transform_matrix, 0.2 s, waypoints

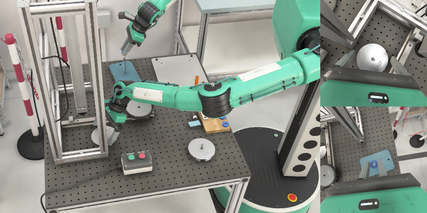R 772 -90 150, 49 12 -87, 22 -98 -1, 25. L 833 280 29, 42 27 -86, 54 -84 0, 110. Base. Camera 651 1314 1231, -2 -70 -71, -100 -1 4
right matrix: 0.846 0.217 0.487 0.772 0.184 -0.976 0.117 -0.090 0.501 -0.009 -0.865 0.150; gripper: 0.025
left matrix: 0.726 0.543 0.422 0.833 0.470 -0.840 0.273 0.280 0.502 0.000 -0.865 0.029; gripper: 0.110
base: 0.000 0.000 0.000

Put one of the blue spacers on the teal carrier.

right matrix: 0.846 0.217 0.488 0.773 0.183 -0.976 0.117 -0.091 0.501 -0.009 -0.865 0.122; gripper: 0.018
left matrix: 0.721 0.550 0.422 0.833 0.476 -0.835 0.276 0.280 0.504 0.002 -0.864 0.021
